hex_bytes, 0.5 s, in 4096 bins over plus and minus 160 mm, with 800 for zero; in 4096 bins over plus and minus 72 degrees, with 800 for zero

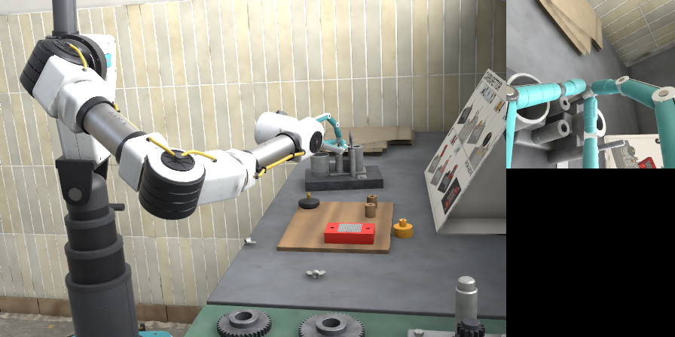R 189 356 1532, 55 27 79, 79 -46 -39, 9, tips 0 -13 199, 7 3 199, -10 6 199. Base. Camera 468, -2 26 96, 100 7 0

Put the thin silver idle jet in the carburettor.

7BA7D28097ED807801FFF800800800800800800800800800800800800
